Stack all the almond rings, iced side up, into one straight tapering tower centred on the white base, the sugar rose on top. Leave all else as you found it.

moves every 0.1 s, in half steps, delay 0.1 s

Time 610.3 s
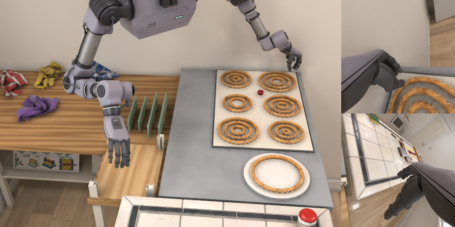C537 R444754534475596485553500415096t515488623i526605624m505606625r484606622l460602603e396734621 L651800752500600500414500449020t515471625i522436625m505435625r489460566l473462560e572694745

hold
hold
hold
hold
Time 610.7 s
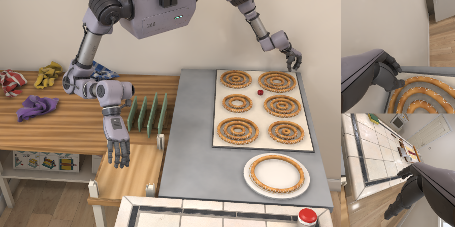C537 R444753533475596485553500415096t515488623i526605624m505606625r484606622l460602603e396734621 L651800751500600500414500449020t515471625i522436625m505435625r489460566l473462560e572694745

L498512502
L498526504
L496536502
L498540500
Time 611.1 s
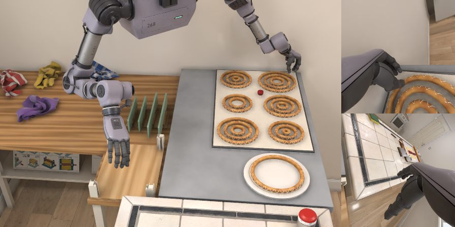C537 R443753533475596485553500415096t515488623i526605624m505606625r484606622l460602603e396734621 L651805751500600500414500449020t515471625i522436625m505435625r489460566l473462560e570701742

L500534500
L500526498t500497500i500502500m500502500
L500514500t500496499m500501500
L500508500t500491498i500504499m500503499r500500499l500500499
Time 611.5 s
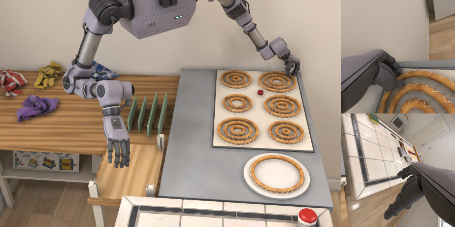C537 R444753533475596485553500415096t515488623i526605624m505606625r484606622l460602603e396734621 L651810751500600500414500449019t515470625i522436626m505436625r489460566l473462560e568707738

Lt501488497i500505498m500505498r500500497l500500497
Lt500501500i500502500m500502500r500500501l500501500
Lt500503501i500498501m500499501l500500501
Lt501496499i500501500m500501500r500500501l500500501
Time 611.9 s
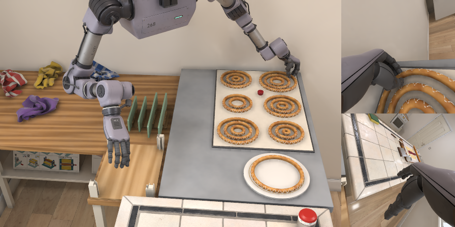C537 R444753533475596485553500415096t515488623i526605624m505606625r484606622l460602603e396734621 L651811751500600500414500449012t515466624i522439625m505438625r489460565l473463558e568708737

Lt501488497i500504499m500505498r500500497l500499498
Lt502484495i499507498m500507497
Lm500507497r500500497l500500497
Lt502486495i499509497m500508497r500500497l500500498
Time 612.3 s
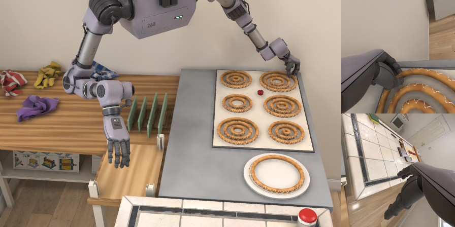C537 R444753533475596485553500415096t515488623i526605624m505606625r484606622l460602603e396734621 L651811752500600500414500449009t515463624i522440625m505439625r489460562l473462556e568708737

Lm500508497l500500498
Lr500500497l500500498
L498502500r500499497l500500498
L498490500498500504500
L500476500497500508500r500499498l500499498
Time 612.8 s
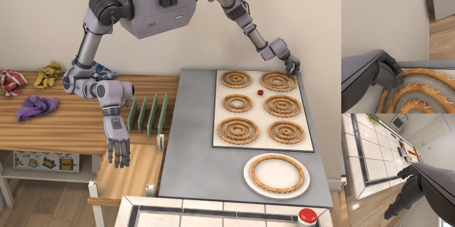C537 R444753533475596485553500415096t515488623i526605624m505606625r484606622l460602603e396734621 L651811752500600500414500449008t515463624i522440625m505440625r488459558l473462554e568707738

L504456498493500513500
L501444488489500515500t501485494r500499498l500499498
L496448468491500515500
L490460449493500513500
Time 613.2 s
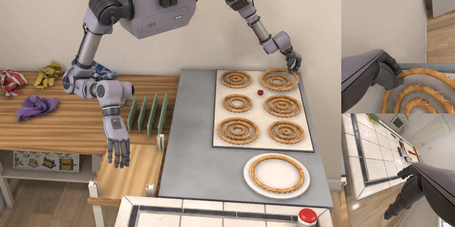C537 R444753533475596485553500415096t515488623i526605624m505606625r484606622l460602603e396734621 L650801750491599494415489449008t515465624i521441624m505441624r488458556l473461552e576691744

L486480425495500508500t502483494i500506498m500505498r500499500l500499499
L481492407
L480498399
L480498397500500502500
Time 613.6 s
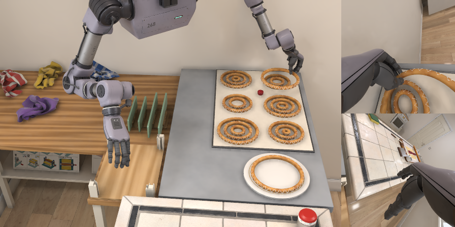C537 R443753533475596485553500415096t515488623i526605624m505606625r484606622l460602603e396734621 L647797732487599492415484449008t515465624i521441624m505441624r488457556l472460551e580685744

L480498395
L480500395
L482500397
L482500393
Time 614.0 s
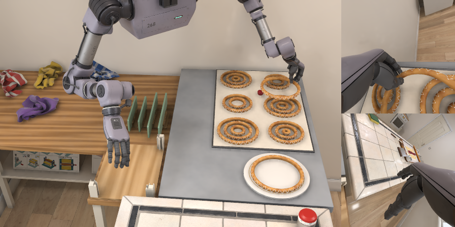C537 R444753533475596485553500415096t515488623i526605624m505606625r484606622l460602603e396734621 L642797710486599492415484449008t515465624i521441624m505441624r488457556l472460551e577695741

L480500395
L480500399
L480500395
L482500397
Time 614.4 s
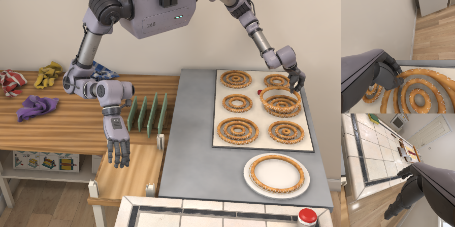C537 R443753533475596485553500415096t515488623i526605624m505606625r484606622l460602603e397734621 L639797690486599492415484449008t515464624i521441624m505441624r488457556l472460551e572708734

L482500397
L480500397
L480502395
L480502395
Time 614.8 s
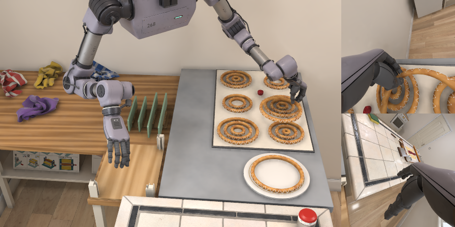C537 R443753533475596485553500415096t515488623i526605624m505606625r484606622l460602603e397734621 L634797665486599492415484449008t515464624i521441624m505441624r488457556l472460551e562730712

L482500397
L482500397
L480500395
L480500397
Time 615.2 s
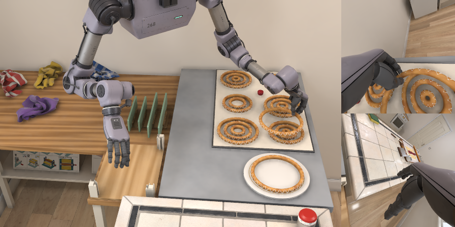C537 R443753533475596485553500415096t515488623i526605624m505606625r484606622l460602603e397734621 L630797645486599492415484449008t515464624i521441624m505441624r488457556l472460551e557737694

L483500407
L485498417
L489500441
L493500462
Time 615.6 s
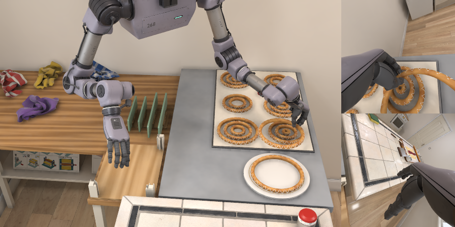C537 R443753533475596485553500415096t515488623i526605624m505606625r484606622l460602603e396734621 L626797624486599492415484449008t515464624i521441624m505441624r488457556l472460551e553739674

L497500484
hold
L500500500
hold
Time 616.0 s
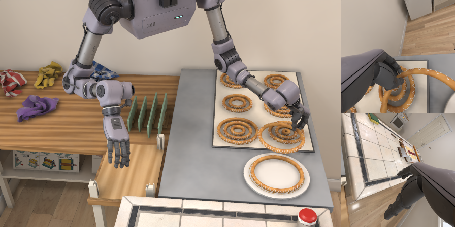C537 R444753533475596485553500415096t515488623i526605624m505606625r484606622l460602603e396734621 L625797619486599492415484449008t515464624i521441624m505441624r488457556l472460551e552739669

B501499500
B506494500
B515485500
B526474500
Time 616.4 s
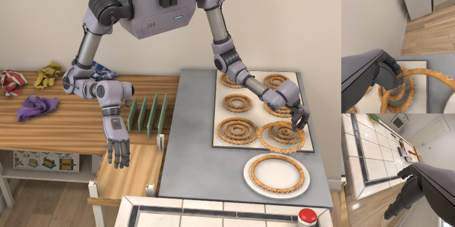C537 R443754531475596485553500415096t515488623i526605624m505606625r484606622l460602603e395734617 L625797618486599492415484449008t515464624i521441624m505441624r488457556l472460551e552739665

B534465500
B539461500
Lm500504499 B541459500
B538462500
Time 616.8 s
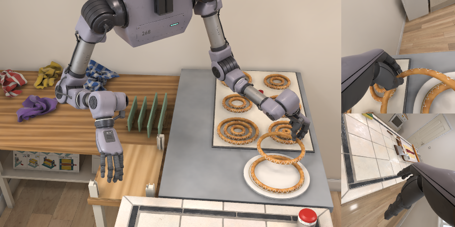C537 R439753513475596485553500415096t515488623i526605624m505606625r484606622l460602603e392734601 L620797599486599492415484449008t515464624i521441624m505441624r488457556l472460551e548739649

B533466500
B524475500
B514486500
hold
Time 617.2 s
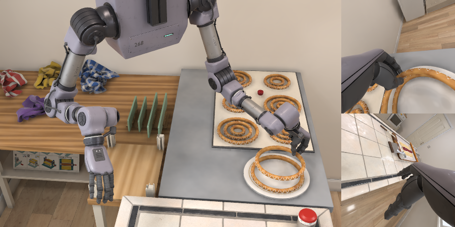C537 R434753492475596485553500415096t515488623i526605624m505606625r484606622l460602603e387734581 L615797578486599492415484449008t515464624i522441624m505440625r488457556l472460551e543739629

hold
hold
hold
hold
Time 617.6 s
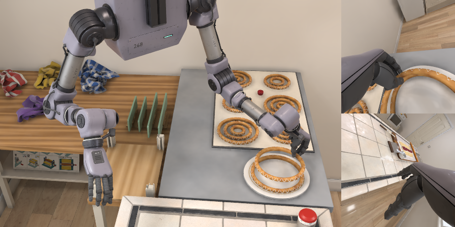C537 R433753491475596485553500415096t515488623i526605624m505606625r484606622l460602603e386734580 L615797578486599492415484449008t515464624i522441624m505440625r488457556l472460551e542739627

hold
L500506500
L500514500498500504500
L498524502498500506500
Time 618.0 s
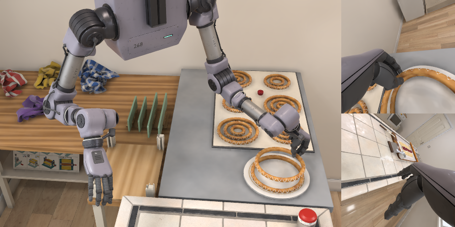C537 R433753491475596485553500415096t515488623i526605624m505606625r484606622l460602603e386734580 L615798578486599492415484449008t515464624i522441624m505440625r488457556l472460551e543739627

L500528504498500504500
L498524502502500498500
L498516498505500490500
L496512496509500483500
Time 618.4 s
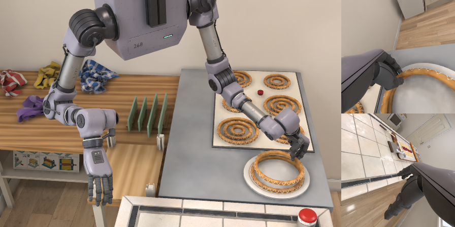C537 R434753491475596485553500415096t515488623i526605624m505606625r484606622l460602603e386734580 L615803578485598492416482449008t515464624i522441624m505440625r488457556l472460551e543739626

L496512496509500483500
L496510498509500485500
L498506500507500487500t501487496i500505499m500504499
L498504498503500492500t500496499i500502500m500502500
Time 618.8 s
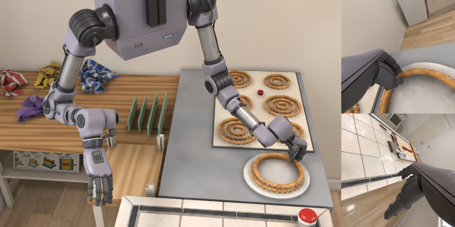C537 R433753491475596485553500415096t515488623i526605624m505606625r484606622l460602603e386734580 L614806578496600498414496448008t515464624i522441625m505440625r488457556l472460551e539739623

Lt500501500i500501500m500500499
Lt500502500i500500499m500500499
Lm500499499
Lt500501500i500499500m500499500
Lt500503500i500497500m500497500
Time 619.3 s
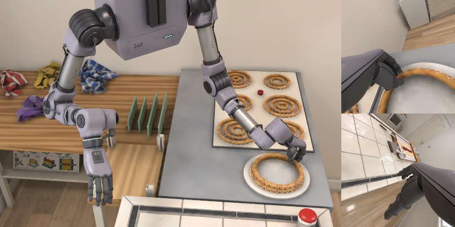C537 R433753491475596485553500415096t515488623i526605624m505606625r484606622l460602603e386734580 L614806578500600500414500448013t515466624i522439625m505438625r488457556l472460551e538739623

hold
Lt500503500r500501502l500501502
Lt500503500r500501505l500501504
Li500499500r500501505l500501505
Lr500501505l500501505
